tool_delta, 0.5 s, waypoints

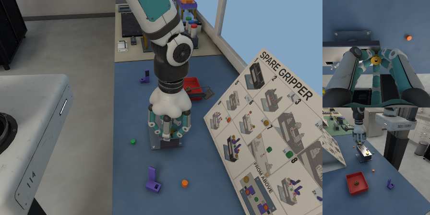R 22 448 436, 0 100 0, -73 0 -69, 22, tips 0 -20 147, 18 -5 147, 10 15 147, -10 15 148, -18 -7 147. Camera 548, 0 64 77, 100 0 0

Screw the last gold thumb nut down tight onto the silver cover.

R500500492500500388508t500497500i504498499m502503499r497504498l496499499
